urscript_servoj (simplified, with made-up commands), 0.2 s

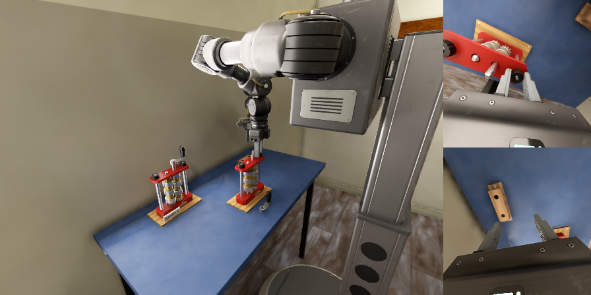R joints 92 27 -123 102 -58 -5 74, 491 -221 161, 0 1 -100, -100 1 0, 68. L joints 95 -12 -119 111 -61 -6 41, 342 -25 191, 0 0 -100, 18 -98 0, 25. Torso joints 853. Base. Camera -82 706 553, 61 -70 -37, -76 -64 -5
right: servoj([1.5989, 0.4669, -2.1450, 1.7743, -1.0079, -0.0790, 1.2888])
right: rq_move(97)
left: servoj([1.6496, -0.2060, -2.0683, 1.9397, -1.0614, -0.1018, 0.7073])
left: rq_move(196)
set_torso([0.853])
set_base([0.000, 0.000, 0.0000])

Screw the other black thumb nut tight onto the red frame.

right: servoj([1.5957, 0.4636, -2.1503, 1.7711, -1.0013, -0.0813, 1.2884])
left: servoj([1.6504, -0.2070, -2.0818, 1.9426, -1.0458, -0.1081, 0.1606])
left: rq_move(221)
set_torso([0.856])
set_base([0.000, 0.000, 0.0002])
